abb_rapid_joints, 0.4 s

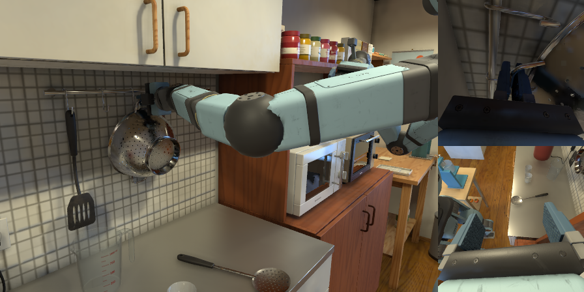R joints 43 24 -22 125 -85 85 -28, 444 -88 546, -8 90 -42, 98 16 15, 94. L joints 71 44 -68 73 3 -27 -19, 891 404 486, 100 -1 -8, -8 1 -100, 8. Torso joints 501. Camera 81 954 541, 65 -73 -21, -75 -67 1
T_ROB_R: MoveAbsJ [42.8,23.5,-21.9,125.4,-84.9,84.7,-28.5], vmax, fine, tool0;
T_ROB_R: g_MoveTo 94.0;
T_ROB_L: MoveAbsJ [70.9,44.0,-67.7,73.4,3.2,-27.3,-19.0], vmax, fine, tool0;
T_ROB_L: g_MoveTo 7.6;
Set_torso [500.5];

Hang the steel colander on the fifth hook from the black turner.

T_ROB_R: MoveAbsJ [42.8,23.5,-21.9,125.3,-84.9,84.7,-28.6], vmax, fine, tool0;
T_ROB_L: MoveAbsJ [61.0,46.2,-57.1,81.7,-14.8,-28.2,-9.3], vmax, fine, tool0;
T_ROB_L: g_MoveTo 0.0;
